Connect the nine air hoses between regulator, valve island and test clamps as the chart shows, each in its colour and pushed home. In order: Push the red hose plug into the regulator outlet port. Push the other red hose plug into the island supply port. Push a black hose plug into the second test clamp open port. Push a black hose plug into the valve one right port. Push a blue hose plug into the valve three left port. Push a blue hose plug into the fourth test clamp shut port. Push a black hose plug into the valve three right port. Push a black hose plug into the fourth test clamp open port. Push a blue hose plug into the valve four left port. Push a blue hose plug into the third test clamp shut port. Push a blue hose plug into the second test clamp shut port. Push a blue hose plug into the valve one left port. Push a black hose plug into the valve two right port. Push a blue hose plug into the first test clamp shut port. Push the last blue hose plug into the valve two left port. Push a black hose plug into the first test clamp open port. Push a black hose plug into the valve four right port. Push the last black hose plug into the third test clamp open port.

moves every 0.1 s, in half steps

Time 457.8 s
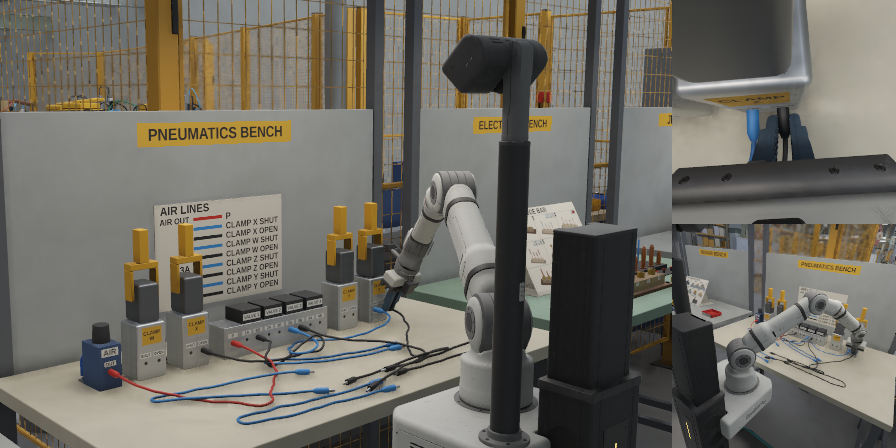C508 R534650846466587535572500569012e567556744

R503500497
hold
R503498497
hold
R503498497500500500512
hold
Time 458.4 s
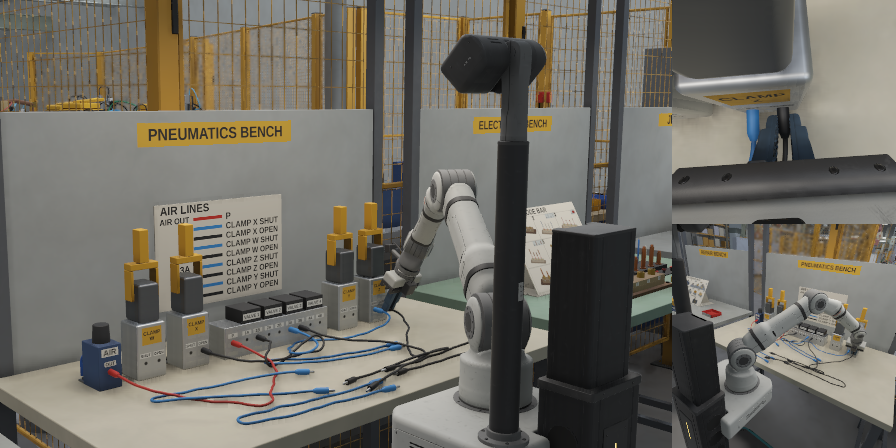C508 R534650846466587536572500569012e567555744

hold
hold
hold
hold
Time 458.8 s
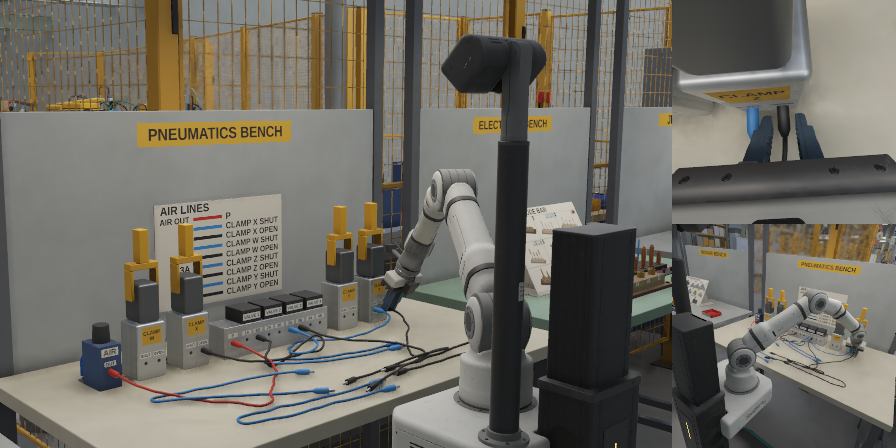C508 R535650845466587536572500569024e567554743

R501496499
R506480494
R510458490
R514430480500504500500
